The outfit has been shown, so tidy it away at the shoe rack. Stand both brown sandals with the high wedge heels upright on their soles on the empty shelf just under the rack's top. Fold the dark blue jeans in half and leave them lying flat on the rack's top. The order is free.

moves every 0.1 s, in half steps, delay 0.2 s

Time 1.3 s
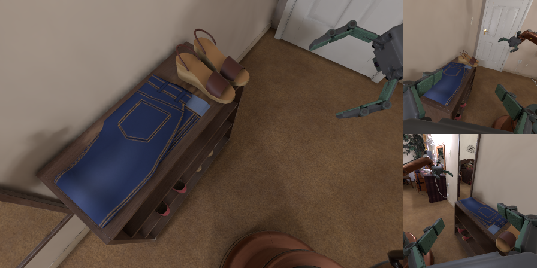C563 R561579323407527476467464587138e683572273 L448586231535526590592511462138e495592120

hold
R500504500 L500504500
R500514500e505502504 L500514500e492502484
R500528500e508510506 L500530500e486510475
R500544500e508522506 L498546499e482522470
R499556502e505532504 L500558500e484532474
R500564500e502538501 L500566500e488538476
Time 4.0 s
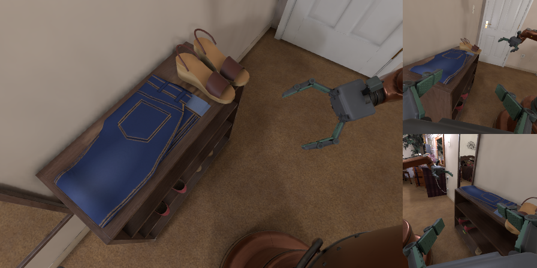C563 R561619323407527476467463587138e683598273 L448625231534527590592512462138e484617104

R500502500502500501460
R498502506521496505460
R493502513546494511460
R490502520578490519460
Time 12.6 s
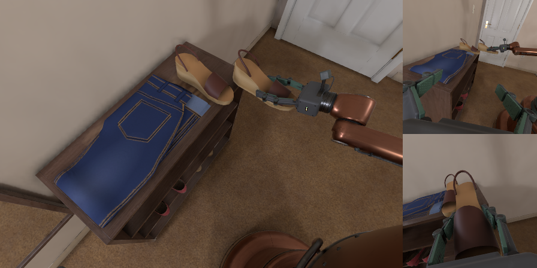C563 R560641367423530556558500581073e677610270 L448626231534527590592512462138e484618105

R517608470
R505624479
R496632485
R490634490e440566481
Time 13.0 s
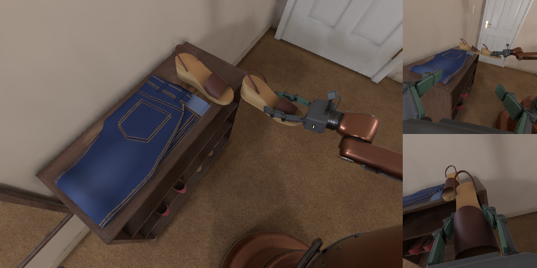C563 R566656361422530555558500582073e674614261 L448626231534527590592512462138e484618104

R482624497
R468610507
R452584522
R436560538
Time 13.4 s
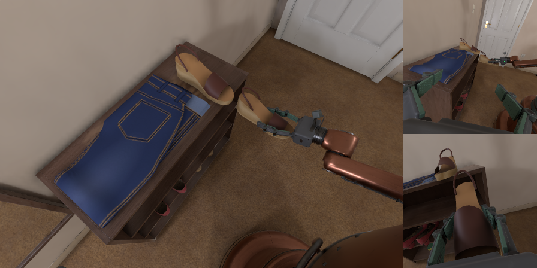C563 R564679359422530555558500582073e663625259 L448626231534527590592512462138e484618104

R419536555
R403518566
R395508575
R394502576
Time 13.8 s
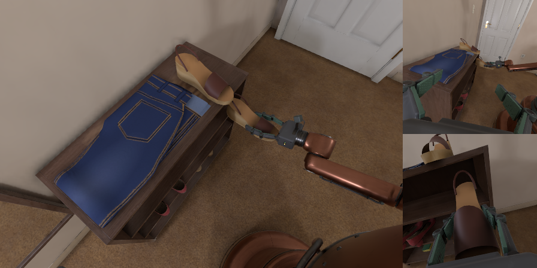C563 R552689366422530555558500582073e651634268 L448626231534527590592512462138e484618104

R392502578
R394502576
R394502576
R397502574
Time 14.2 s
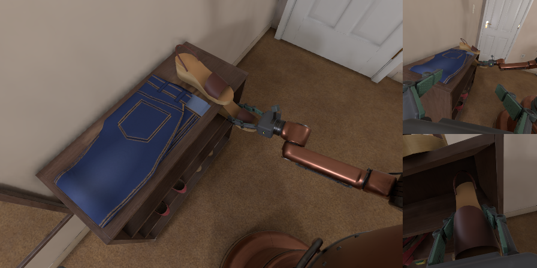C563 R534690379422530555558500582073e637640282 L448626231534527590592512462138e484618104

R409502565
R421506554
R442510540
R458512531
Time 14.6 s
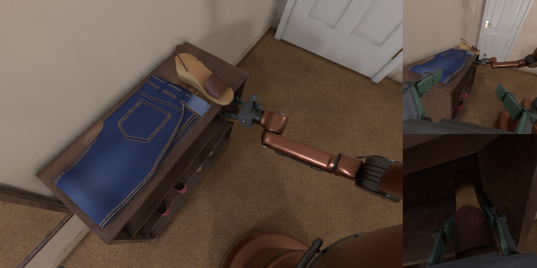C563 R517691392422530555558500582073e621642293 L448626231534527590592512462138e484618104

R472510522
R479506515
R490504507
hold
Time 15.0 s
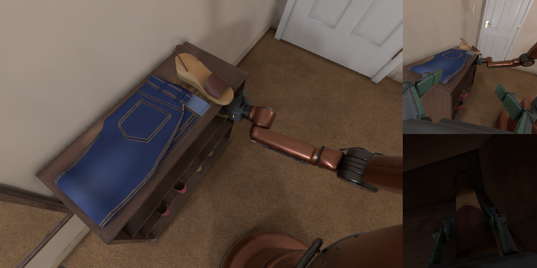C563 R509693397422531555558500582073e613642297 L448626231534527590592512462138e484618104

R500502500
hold
hold
R500502500500500500522
hold
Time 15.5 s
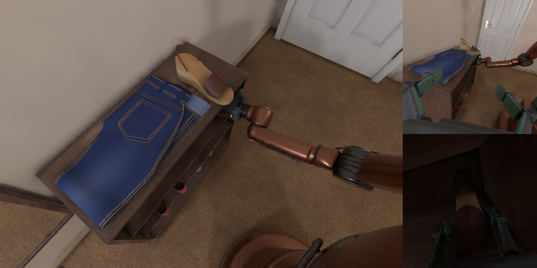C563 R508693397422530555558500582073e612642298 L448626231534527590592512462138e484618104

hold
hold
hold
hold
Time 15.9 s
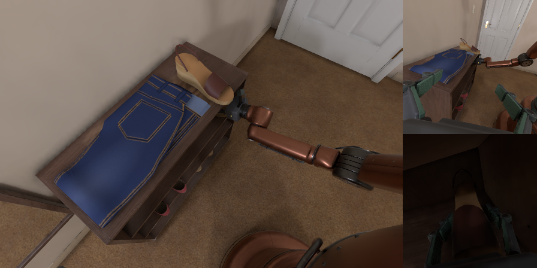C563 R508694397422530555558501582096e612642298 L448626231534527590592512462138e484618104

R506498495
R519496487
R540492472
R564486455
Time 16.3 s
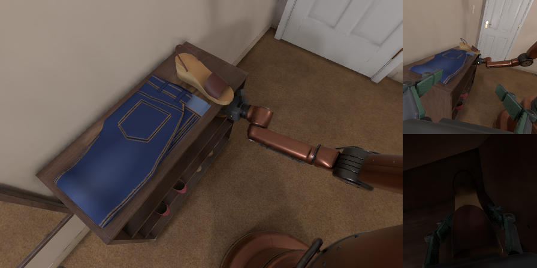C563 R509694397422530555558500582096e613642297 L448626231534527590592512462138e484618104

R585478440500500500500
R600472429
R604466424
R604460424
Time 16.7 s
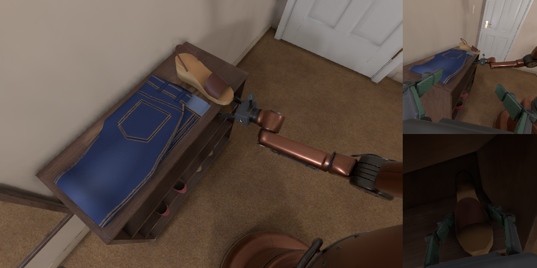C563 R522691388423531555558500581096e628641288 L448626231534527590592512462138e484618105

R593450429502500501496
R577440434
R554424443
R528406451
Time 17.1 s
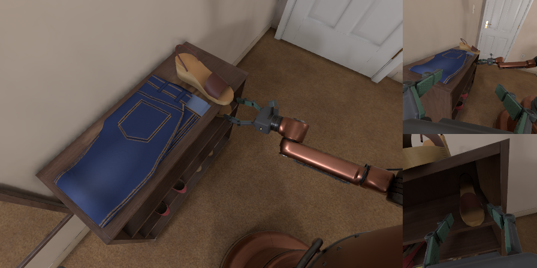C563 R538683375423531556558500581092e646636276 L448626231534527590592512462138e484618105

R505390459
R487378463e550462509
R476372468e541464522
R471368469e534466532
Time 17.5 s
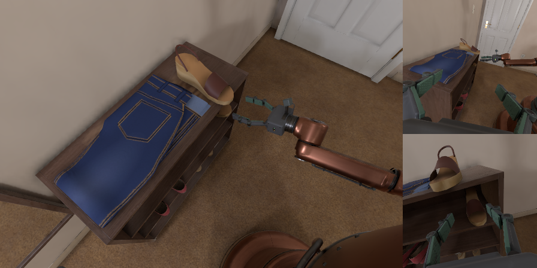C563 R541666368423531556559500581092e657629274 L448626231534527590592512462138e484618105

R466372475e523470544
R460378484e510476554
R450392498500502500500e490488569
R438406514e466500581
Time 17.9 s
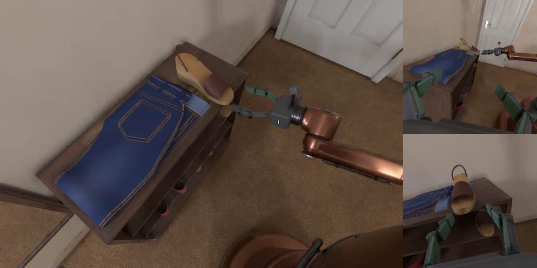C563 R536644364423531556558500581092e662624281 L448626231534527590592512462138e484618104

R427426533500504500500
R415442550500506500500
R420458553500506500500
R435472547502506501500
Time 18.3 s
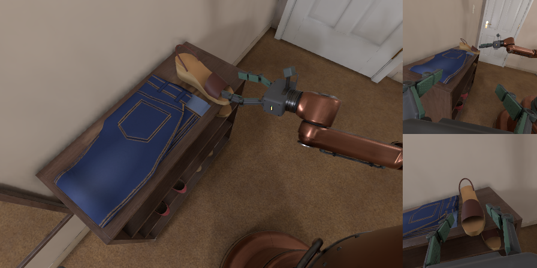C563 R524630368424531557560500580092e654625295 L448626231534527590592512462138e484618104

R459484530
R479492515
hold
hold
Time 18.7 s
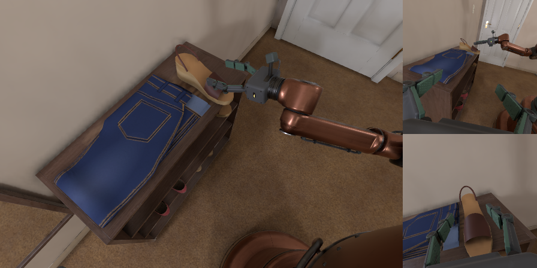C563 R515626374425530559562500578092e644627304 L448626231534527590592512462138e484618104

hold
R494506505
R483518513e479512502
R467534528498500499500e461520506
R455550539e447524511
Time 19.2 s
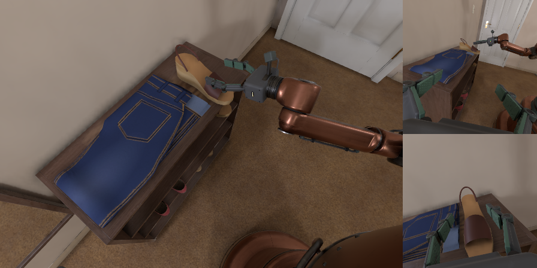C563 R514627375425530559562500578092e643627304 L448626231534527590592512462138e484618104

R451560541e443524508
R456564537e447524501
R469562527e459524492
R480558518e468522487
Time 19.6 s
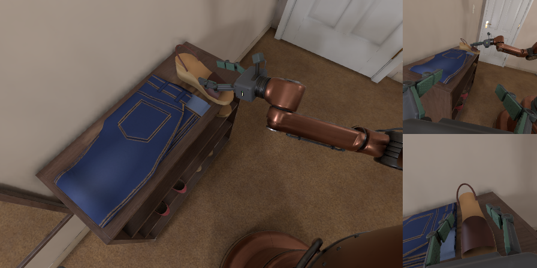C563 R507635381426531559562500578092e634631306 L448626231534527590592512462138e484618104

R489546509e479518485
R492530504e487512488
R496516502e493506493
Re497502498
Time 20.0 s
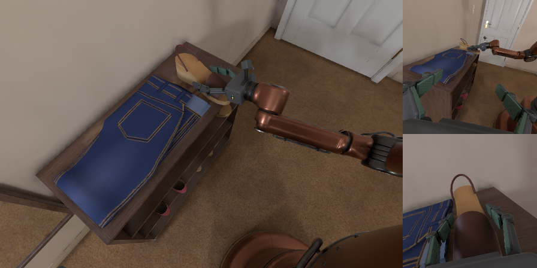C563 R503644384426531559562500578092e630635304 L448626231534527590592512462138e484618104

R500502500
R500500500500500500463
hold
hold
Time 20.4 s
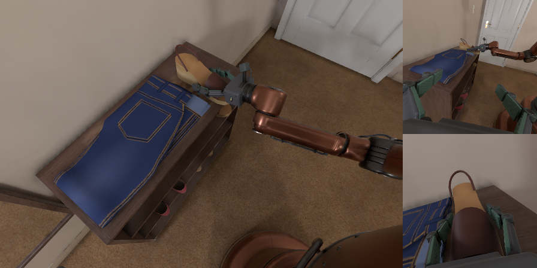C563 R503646384426531559562500578092e629635303 L448626231534527590592512462138e484618104

hold
hold
hold
hold
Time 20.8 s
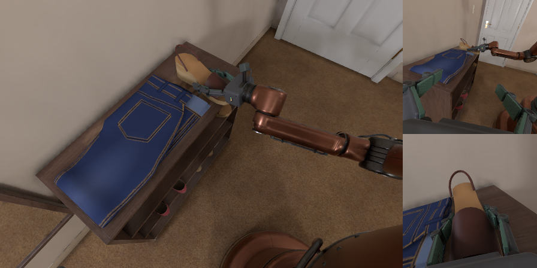C563 R503646384426531559562500578080e629635303 L448626231534527590592512462138e484618104

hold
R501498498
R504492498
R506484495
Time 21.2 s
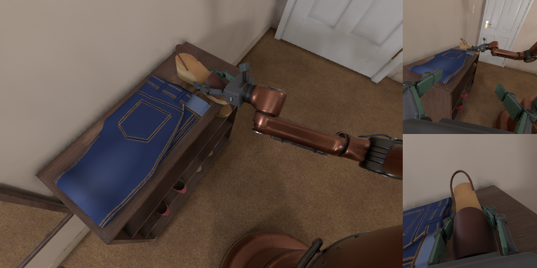C563 R503646384425531559562500578072e629635303 L448626231534527590592512462138e484618104

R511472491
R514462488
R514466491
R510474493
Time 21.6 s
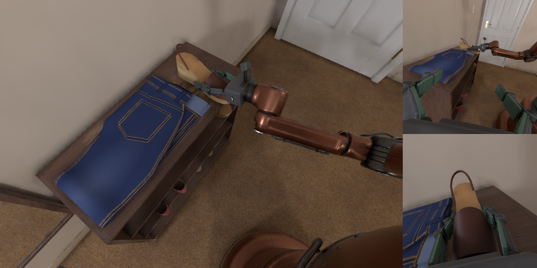C563 R504643383426532559562500578072e631633304 L448626231534527590592512462138e484618104

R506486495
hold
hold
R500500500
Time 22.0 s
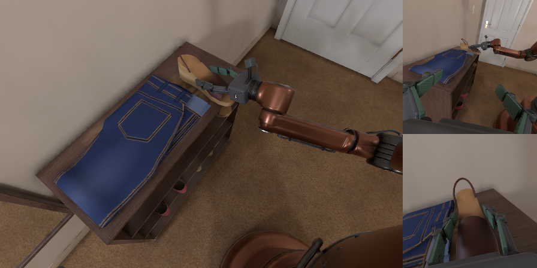C563 R506639382426531559562500578074e633632305 L448626231534527590592512462138e484618104

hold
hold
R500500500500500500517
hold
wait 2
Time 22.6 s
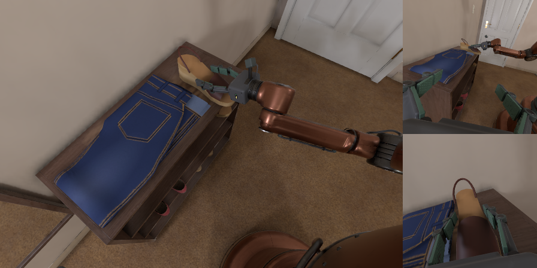C563 R506639382426531559562500578079e633632305 L448626231534527590592512462138e484618104

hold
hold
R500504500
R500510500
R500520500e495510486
